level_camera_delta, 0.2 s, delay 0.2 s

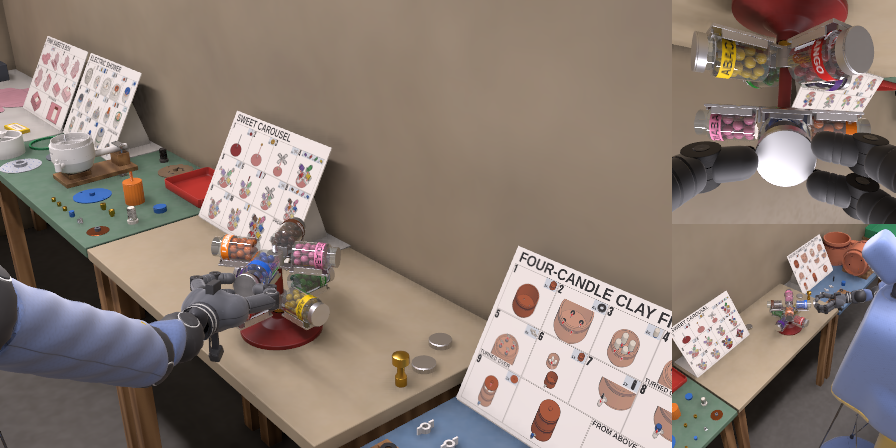R -197 721 1341, 28 19 94, -96 -1 28, 35, tips 0 -30 159, 15 28 161, -15 27 160. Base. Camera 899, -2 41 91, 100 5 0

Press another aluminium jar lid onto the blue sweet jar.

R505500514494500501485t500515493i500488495m500488495 B500500500
